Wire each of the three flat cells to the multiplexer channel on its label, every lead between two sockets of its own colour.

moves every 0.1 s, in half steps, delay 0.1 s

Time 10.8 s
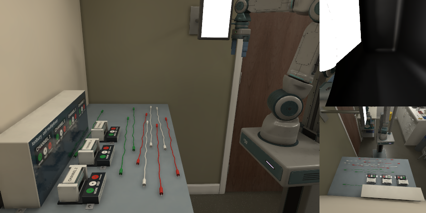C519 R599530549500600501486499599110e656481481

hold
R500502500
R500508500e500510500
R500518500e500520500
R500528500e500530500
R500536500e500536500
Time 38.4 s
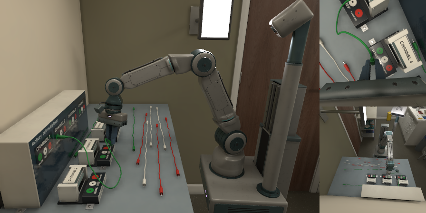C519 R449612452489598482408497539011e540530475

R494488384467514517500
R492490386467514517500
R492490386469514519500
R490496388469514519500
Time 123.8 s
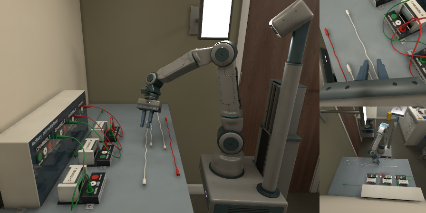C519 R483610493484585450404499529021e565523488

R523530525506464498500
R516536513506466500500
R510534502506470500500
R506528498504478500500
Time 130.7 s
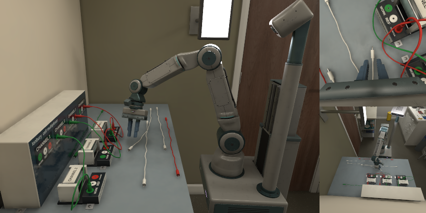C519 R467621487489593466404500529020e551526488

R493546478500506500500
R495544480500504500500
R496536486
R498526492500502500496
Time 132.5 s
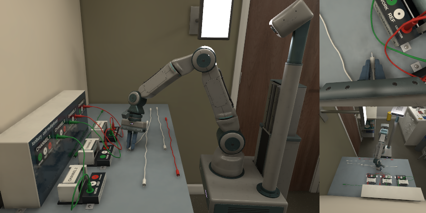C519 R466633482488593466406500533011e545528488

R496482500
R490470500
R486456498
R486450498
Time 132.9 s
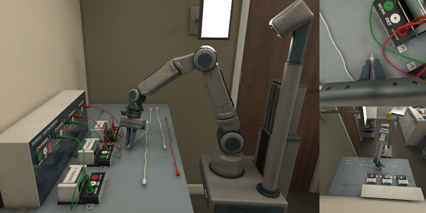C519 R464628482488593466406500533011e546528487

R492464498
hold
hold
hold
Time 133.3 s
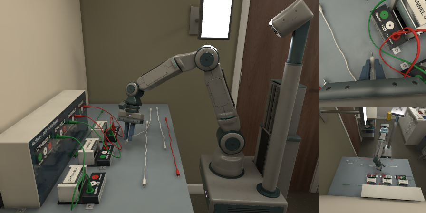C519 R463622481488593466406500533011e548527487

hold
R498480500500508500500
R498460500500518500500
R500440502500526500500
R500430502500532500500
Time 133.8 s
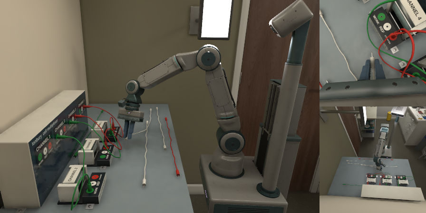C519 R463618481486593467408500539011e550526486

R506424500500536500500
R508424498500536500500
R488432494500536500500
R460442491500536500500
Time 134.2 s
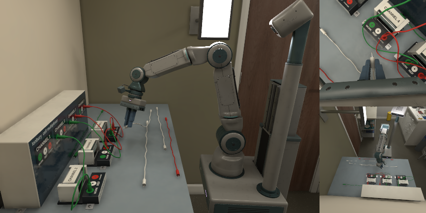C519 R464603481478593472421500561011e561523485

R438456490500538498500
R428464492500538500500
R424470495500536500500
R424474495500536500500
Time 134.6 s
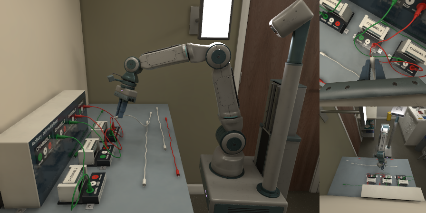C519 R452592480472594479441500581011e556524483

R422478495500538500500
R420484495500538502500
R420492495500536502500
R422502497500536500500
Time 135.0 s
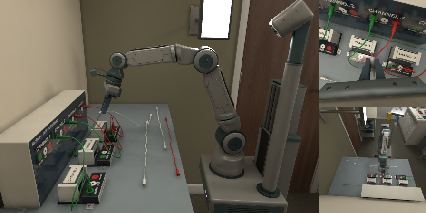C519 R435587479467594487465500594011e543529481

R426518498500536500500
R432532496500532502500
R446538498500522502500
R462534499500510500500
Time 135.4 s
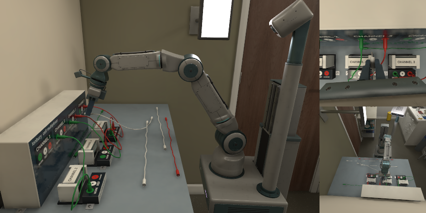C519 R421590478466594495487501599011e528537477

R480522501500504500500
hold
hold
hold
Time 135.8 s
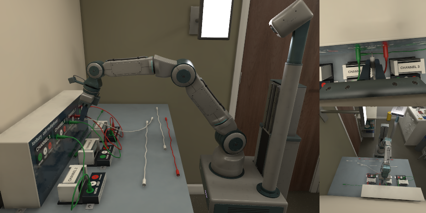C519 R414596478465594498495500600011e523541476

hold
hold
R496500500
R492502498500502500500
R490502498
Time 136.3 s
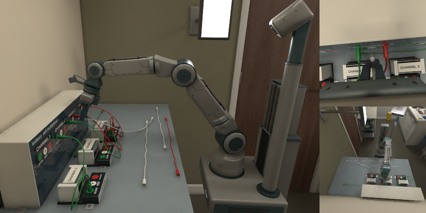C519 R414596478465594498495500600011e523541476

R490500498
R488500500
R488500500
R488500500
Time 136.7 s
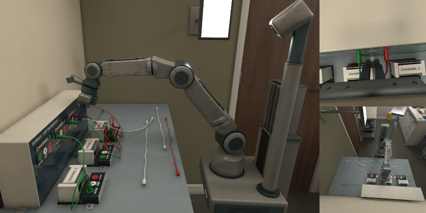C519 R411596478465594498496500600011e520543476

R488500498
R486500498
R484500499
R484500499
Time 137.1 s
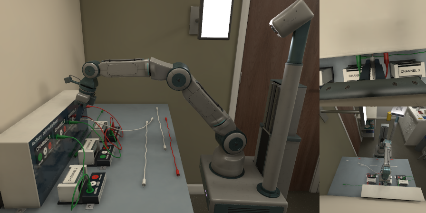C519 R409596478466594498496500600011e518545476

R482500499
R478502499
R476502499500500504500
R478502499500500502500
